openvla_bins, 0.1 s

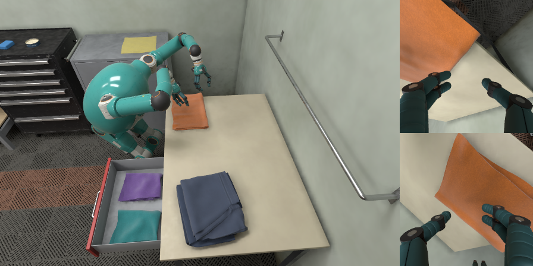R -99 -182 1388, 47 72 51, -57 -19 80, 56, tips 0 -37 145, 12 36 146, -12 36 146. L 31 -306 1486, 26 85 45, 76 -47 45, 56, tips 0 37 145, 12 -36 146, -12 -36 147. Base. Camera 1802, 0 -67 -74

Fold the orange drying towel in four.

125 121 134 128 133 134 114 128 128 128 128 128 128 128 128 128 126 126 130 125 116 125 114 128 128 128 128 128 128 128 128 128 128 128 128
